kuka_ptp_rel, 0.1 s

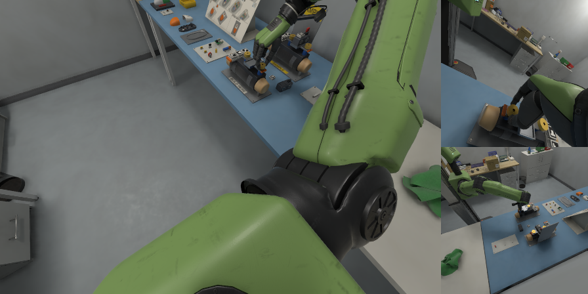R joints -45 128 58 83 63, 479 -468 133, 1 2 -100, 17 98 2, 10, tips 11 29 124, 19 63 126, 6 45 70, -10 42 62. Torso joints 541. Base. Camera 105 -36 477, 40 -26 -88, -54 -84 0

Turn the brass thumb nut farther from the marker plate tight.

GRIP(0.0)
SET_thumb({thumb_x -1.3, thumb_y -8.5, thumb_z 2.4})
SET_index({index_x -1.5, index_y 8.1, index_z 2.5})
